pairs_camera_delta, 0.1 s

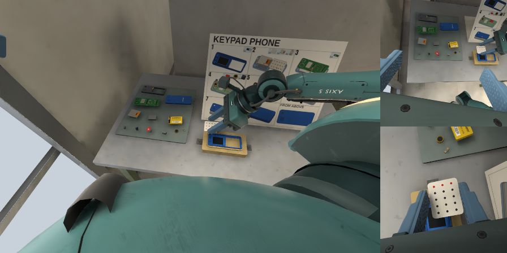R 73 -8 524, -59 43 68, 12 -79 60, 42. L -240 -91 156, 27 -12 95, 94 26 -24, 110. Base. Head -25 52. Camera 485, 0 -62 -79

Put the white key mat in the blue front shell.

R: position x=+43 y=+15 z=-8 rotation rx=+0.0 ry=+0.3 rz=+0.4 grip=-3 | L: position x=+0 y=+0 z=+0 rotation rx=+0.0 ry=-0.1 rz=+0.0 | base forward=+0 left=+0 turn_left=+0.0
